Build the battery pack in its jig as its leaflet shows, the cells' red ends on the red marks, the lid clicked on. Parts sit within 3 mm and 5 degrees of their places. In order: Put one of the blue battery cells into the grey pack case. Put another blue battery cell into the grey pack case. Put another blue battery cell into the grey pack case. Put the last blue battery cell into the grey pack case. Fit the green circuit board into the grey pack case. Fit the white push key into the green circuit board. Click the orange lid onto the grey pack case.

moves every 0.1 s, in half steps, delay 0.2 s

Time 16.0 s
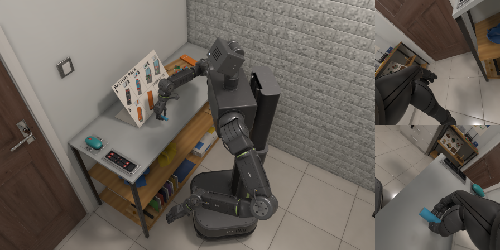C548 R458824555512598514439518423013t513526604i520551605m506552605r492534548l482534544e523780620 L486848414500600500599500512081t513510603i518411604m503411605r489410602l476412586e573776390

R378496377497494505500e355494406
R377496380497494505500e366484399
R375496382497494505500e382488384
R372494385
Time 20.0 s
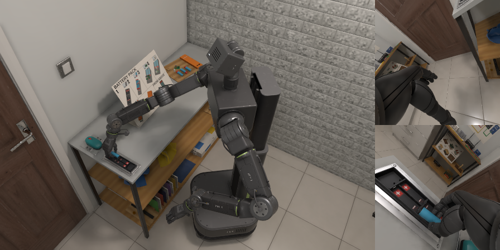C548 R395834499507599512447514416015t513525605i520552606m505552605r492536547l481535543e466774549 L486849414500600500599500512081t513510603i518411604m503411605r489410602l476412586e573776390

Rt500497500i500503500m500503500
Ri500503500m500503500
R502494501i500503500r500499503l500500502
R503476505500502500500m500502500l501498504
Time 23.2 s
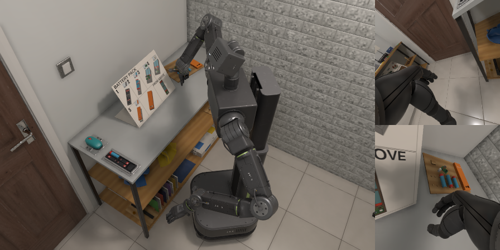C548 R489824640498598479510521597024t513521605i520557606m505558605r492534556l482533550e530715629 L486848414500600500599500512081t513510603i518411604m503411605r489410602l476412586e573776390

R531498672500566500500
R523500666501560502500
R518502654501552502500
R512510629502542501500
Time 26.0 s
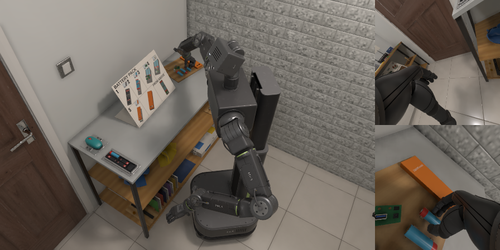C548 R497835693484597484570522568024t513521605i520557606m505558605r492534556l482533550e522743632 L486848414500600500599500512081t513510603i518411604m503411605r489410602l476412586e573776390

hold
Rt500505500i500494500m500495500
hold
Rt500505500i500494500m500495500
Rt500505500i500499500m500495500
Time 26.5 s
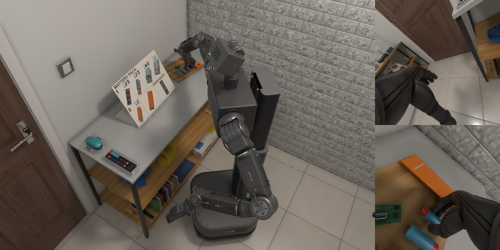C548 R497836693484598485570522568019t513523605i520555606m505555605r492534556l482533550e522744632 L486848414500600500599500512081t513510603i518411604m503411605r489410602l476412586e573776390

Rt500503499i499496499m500498499
Rt501508497i499494498m500497498r500500498l500500498
Rt501512496i499492497m500495497
Rr500500497l501500498
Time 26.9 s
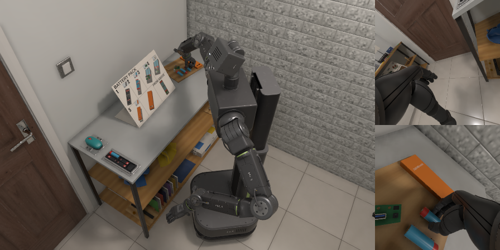C548 R498836693484598485570522568015t513525605i520553606m505553606r492534555l482533550e522744632 L486848414500600500599500512081t513510603i518411604m503411605r489410602l476412586e573776390

Rm499495498l501501498
R499494498r500500498
R501476498500498500500r500500498l500500498
R499452490500492500500
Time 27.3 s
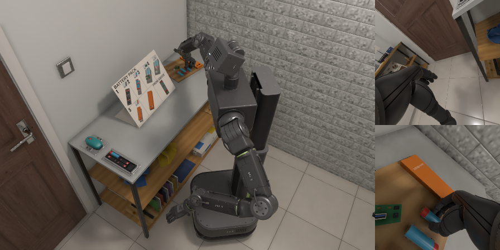C548 R497836693484598485570522568014t513526604i520552605m505553605r492534553l483534547e522744632 L486848414500600500599500512081t513510603i518411604m503411605r489410602l476412586e573776390

R496434453500480500500m500495498r500500498l500500498
R489430412500468500500
R480448369500454500500r500500498l500501498
R473468344500446500500e531404485
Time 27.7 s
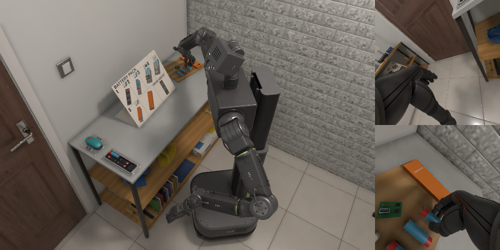C548 R497829689485598484566522572014t512526604i520552605m505553605r492534550l482534545e524737632 L486848414500600500599500512081t513510603i518411604m503411605r489410602l476412586e573776390

R465486331498438501500
R459494329498434501500r500501499l500501499
R452498329498430501500
R448500330500428500500
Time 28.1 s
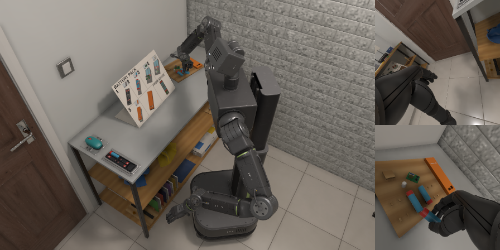C548 R492823664491598481540521589014t512526604i520552605m505553605r492534549l482534544e530719630 L486848414500600500599500512081t513510603i518411604m503411605r489410602l476412586e573776390

R443500331500424500500r499501499
R439500334500422500500
R435500335500418500500
R431500336500416500500
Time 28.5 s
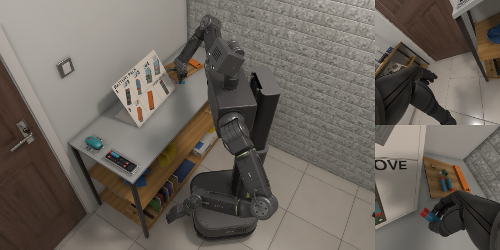C548 R483823636501598480499520598014t512526604i520552605m505553605r492535548l482535543e530716630 L486848414500600500599500512081t513510603i518411604m503411605r489410602l476412586e573776390

R430500339501414502500
R426498340499414502500
R425498342499414502500
R422498341499414502500
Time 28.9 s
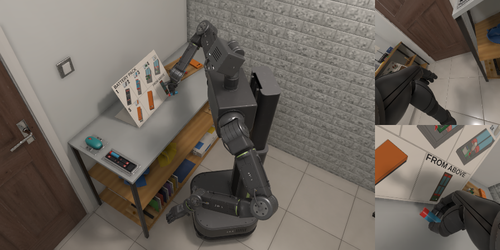C548 R472823608510598484453519586014t512526604i520552605m505553605r491535547l482535543e525726631 L486848414500600500599500512081t513510603i518411604m503411605r489410602l476412586e573776390

R423500343501412504500
R421500343501412504500
R419498344499414504500e427632445
R418498342499414502500e417616431
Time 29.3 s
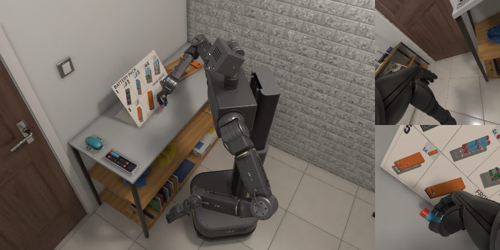C548 R458823582516598491417519552014t512526604i520552605m505553605r491535547l482535543e518748631 L486848414500600500599500512081t513510603i518411604m503411605r489410602l476412586e573776390

R418498342499416502500e407590421
R419498344499416504500e398564413
R419498344499418504500e396548406
R419498344499420504500e398538397
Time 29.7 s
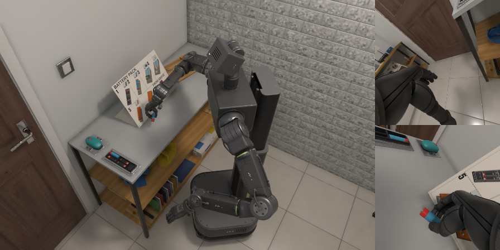C548 R444824556518598500402518505014t512526604i520552605m505553605r491535547l482535543e504769620 L486849414500600500599500512081t513510603i518411604m503411605r489410602l476412586e573776390

R421498343497424503500e404530387
R423498343497426503500e408518380
R425498342497430503500
R425498344497434503500
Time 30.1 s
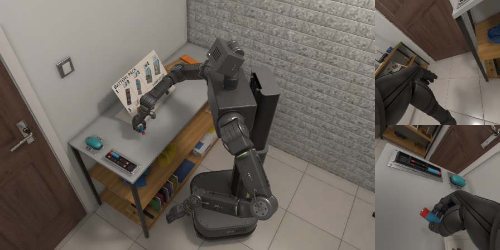C548 R430824530516599507410517461014t512526604i520552605m505553605r491535547l482535543e486776603 L486849414500600500599500512081t513510603i518411604m503411605r489410602l476412586e573776390

R431500351497442503500t502512496r500501499
R438504361497450503500
R450512383497460505500
R463522408497468505500
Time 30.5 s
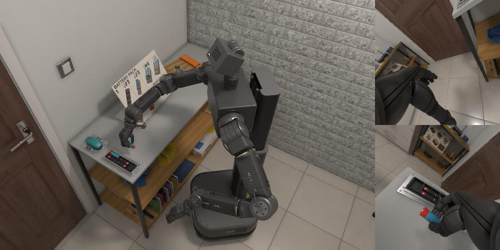C548 R417824504512599511431516430014t513526604i520552605m505553605r491536547l482535543e472777580 L485849414500600500599500512081t513510603i518411604m503411605r489410602l476412586e573776390

R478528442499480502500
R488530472499488502500
R495522491
hold
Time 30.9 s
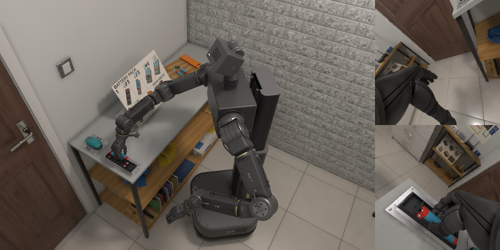C548 R410828489509599512444515418014t513526604i520552605m505553605r491536547l482535543e467776561 L486849414500600500599500512081t513510603i518411604m503411605r489410602l476412586e573776390

hold
hold
hold
hold
hold
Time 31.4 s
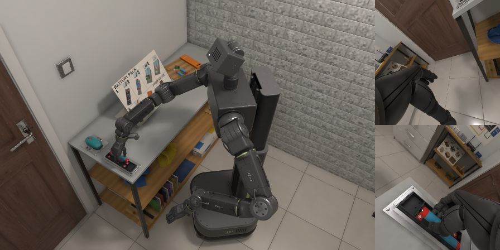C548 R410830489508599512445515418014t513526604i520552605m505553605r491536547l482535543e467776559 L486849414500600500599500512081t513510603i518411604m503411605r489410602l476412586e573776390

R503498505
hold
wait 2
R501498502
hold
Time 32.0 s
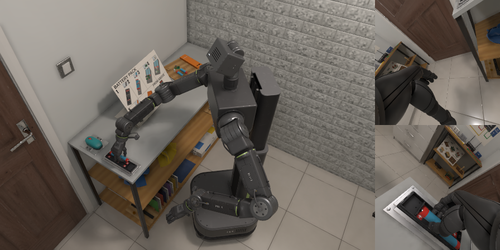C548 R410830489508599512445514418014t513526604i520552605m505553605r491536547l482535543e467776559 L486849414500600500599500512081t513510603i518411604m503411605r489410602l476412586e573776390

hold
R502500501
R503506503500502500500
R503510503
R501512504500504500500
R501512502500502500500
R502514501
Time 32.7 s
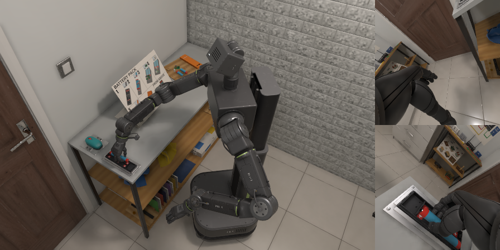C548 R410831489508599512445515418014t513526604i520552605m505553605r491536547l482535543e467777559 L486849414500600500599500512081t513510603i518411604m503411605r489410602l476412586e573776390

R502514501
R502512501
hold
hold
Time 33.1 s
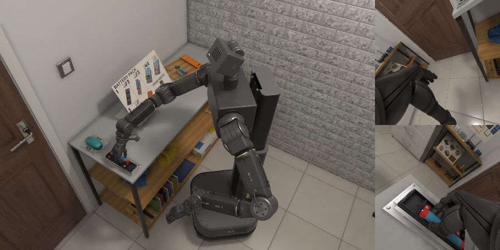C548 R410833489508599512444515419014t513526604i520552605m505553605r491536547l482535543e468778558 L486849414500600500599500512081t513510603i518411604m503411605r489410602l476412586e573776390

hold
Rt501509498i499495499m500497499
Rt500503500i500499500m500499500
Rt500499500i500501500m500501500
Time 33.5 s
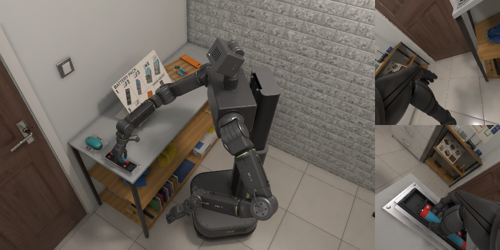C548 R410834489508599512444515418014t513526604i520552605m505552605r491536547l482535543e468778558 L486849414500600500599500512081t513510603i518411604m503411605r489410602l476412586e573776390

Rt500499500i500502500m500502500
Rt500499500i500502500m500503500
Rt500498500i500503500m500503500
R502500501502500499500t500497500m500504501
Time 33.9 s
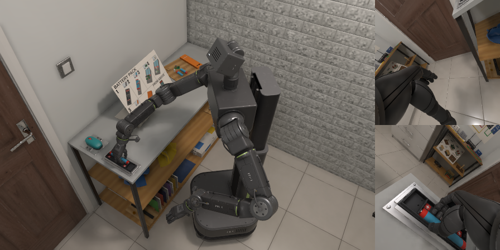C548 R410834489508599512444515419016t512525605i520553605m505553604r491536547l482535543e468778558 L486849414500600500599500512081t513510603i518411604m503411605r489410602l476412586e573776390

R502496501i500503500r500499503l500499502
R503476503500502500500
R506454513498506501500r500498506l501498505
R519442547498518501500l500500503
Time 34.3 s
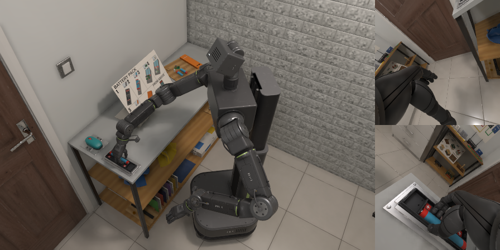C548 R410834489509599513444516419022t512522605i520557605m505557605r491535548l482535544e468778558 L486849414500600500599500512081t513510603i518411604m503411605r489410602l476412586e573776390

R535442586500532500500r500500503l500500503e512494607
R551460623500546500500r500500502l500500501e530500637
R561476645501556498500r500500502l500500501
R570492653501562496500l500500501
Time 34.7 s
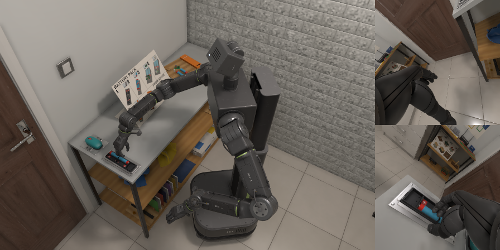C548 R414825497509599511434514426023t512522605i520557605m505558605r492534553l482534548e468777567 L486849414500600500599500512081t513510603i518411604m503411605r489410602l476412586e573776390

R572498655501566496500
R574500654501570498500r500500501e575486627
R576500654501574498500e574464623
R578500653501578496500
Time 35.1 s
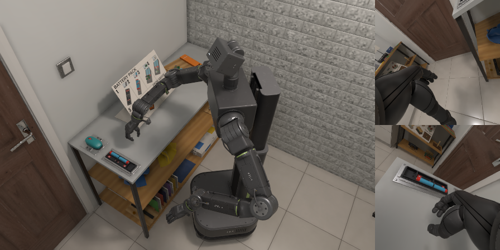C548 R425823522513599507413515454023t512522605i520557605m505558605r492534555l482534549e478778592 L486849414500600500599500512081t513510603i518411604m503411605r489410602l476412586e573776390

R581502654501580496500
R580500653501582496500
R580500653501582496500
R577500649501584496500
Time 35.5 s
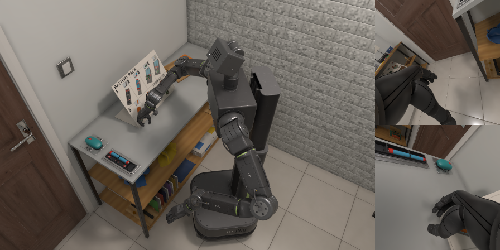C548 R438823548516599500401516497023t512522605i520557605m505558605r492534556l482534549e492772612 L486849414500600500599500512081t513510603i518411604m503411605r489410602l476412586e573776390

R577500649501584496500
R575500648501586496500
R575500648501586496500
R575500648499586496500
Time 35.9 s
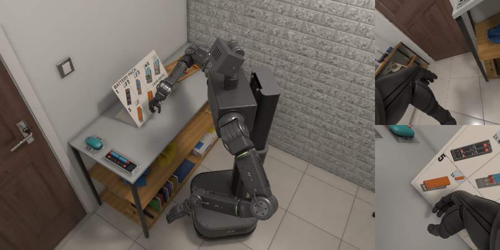C548 R452823573515598491412518544023t512522605i520557605m505558605r492534556l482534549e508760625 L486849414500600500599500512081t513510603i518411604m503411605r489410602l476412586e573776390

R573500650499584498500
R571498651499584498500
R570498653499586498500
R568498656499586498500
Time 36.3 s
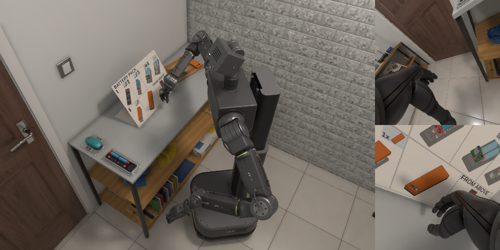C548 R464824597510598484444520580023t512522605i520557605m505558605r492534556l482534549e519742632 L486849414500600500599500512081t513510603i518411604m503411605r489410602l476412586e573776390

R565498659499584498500
R561498660499582498500
R559498660499580498500
R553498662500576500500e520480497
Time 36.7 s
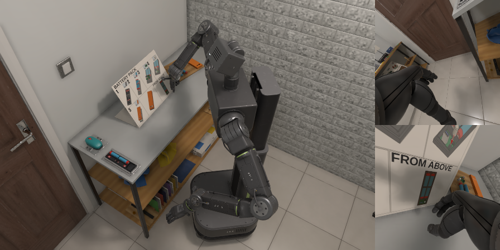C548 R475824623502598479489521597023t512522605i520557605m505558605r492534556l482534549e527726632 L486849414500600500599500512081t513510603i518411604m503411605r489410602l476412586e573776390

R550498663500572500500
R543498662500568500500
R539498661500566500500
R532500653502558499500
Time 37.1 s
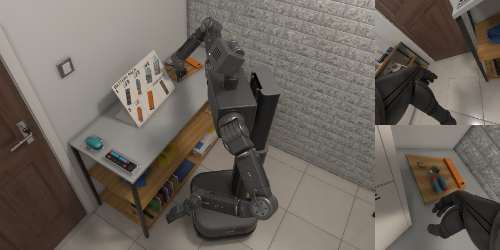C548 R484824651493597479533522592023t512522605i520557605m505558605r492534556l482534549e531721631 L486848414500600500599500512081t513510603i518411604m503411605r489410602l476412586e573776390

R525504640502550499500
R519512617502540499500
R514520591500530500500
R509526558502520499500
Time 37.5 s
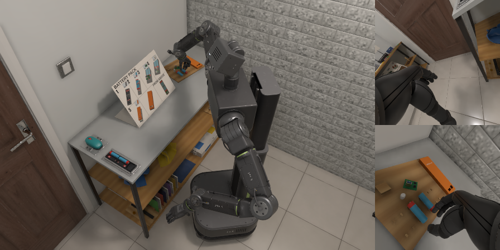C548 R489824676486597482561523576023t512522605i520557605m505558605r492534556l482534549e529726632 L486848414500600500599500512081t513510603i518411604m503411605r489410602l476412586e573776390

R504528530502510499500
R501522510
R500512500
hold
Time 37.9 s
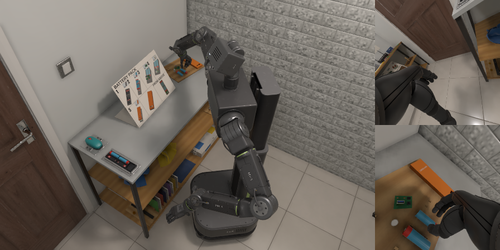C548 R490828687484597484570523568023t512522605i520557605m505558605r492534556l482534549e525736632 L486848414500600500599500512081t513510603i518411604m503411605r489410602l476412586e573776390

hold
hold
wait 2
R501498498
R501498496
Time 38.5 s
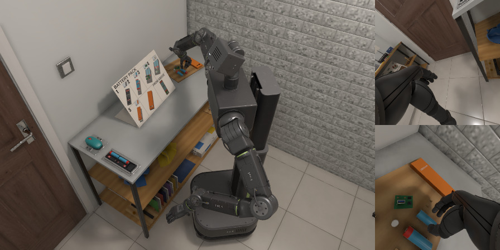C548 R490829687484598484570522568023t512522605i520557605m505558605r492534556l482534549e524738632 L486848414500600500599500512081t513510603i518411604m503411605r489410602l476412586e573776390

hold
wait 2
R502516499
R502532499500502500500
R501540498
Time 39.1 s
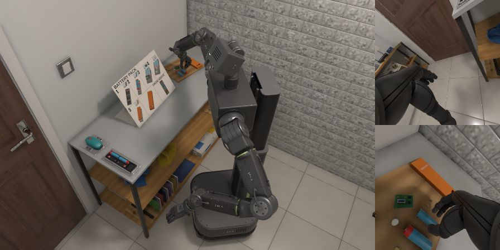C548 R490829686484598484570522568023t512522605i520557605m505558605r492534556l482534549e524737632 L486848414500600500599500512081t513510603i518411604m503411605r489410602l476412586e573776390

R502534499
R501520498
hold
hold
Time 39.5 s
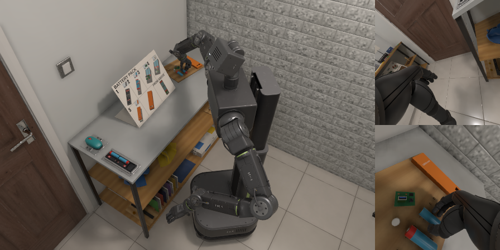C548 R490835686484597484570522567023t512522605i520557605m505558605r492534556l482534549e522742632 L486848414500600500599500512081t513510603i518411604m503411605r489410602l476412586e573776390

hold
R502500499t500505500i499494500m500495500l501499501
hold
Rt500505500i500494500m500495500
Rt501500500i500498500m500495500
